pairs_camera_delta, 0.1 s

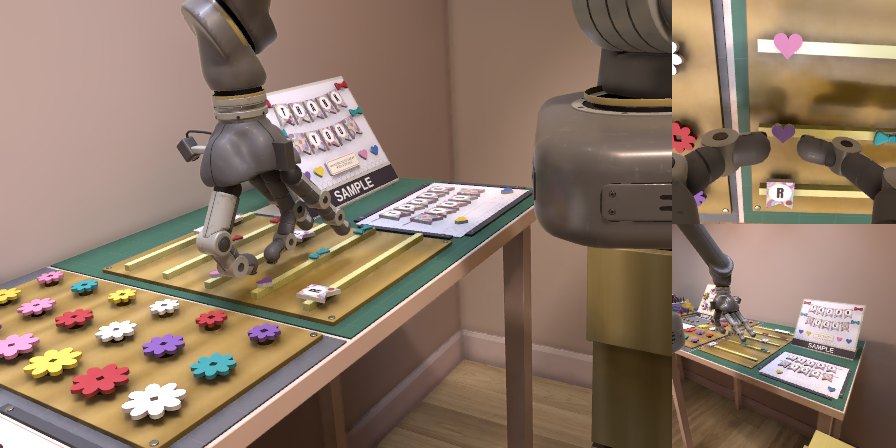R -88 49 837, 9 95 30, 59 -30 75, 20, tips 0 -23 158, 30 125 157, 0 21 160, -30 125 157. Camera 321, -9 -95 -30

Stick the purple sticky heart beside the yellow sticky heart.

position x=+1 y=+2 z=+1 rotation rx=+0.0 ry=+0.0 rz=+0.1 grip=-1 thumb thumb_x=+0 thumb_y=+0 thumb_z=+0 index index_x=+0 index_y=+0 index_z=+0 middle middle_x=+0 middle_y=+0 middle_z=+0 ring ring_x=+0 ring_y=+0 ring_z=+0
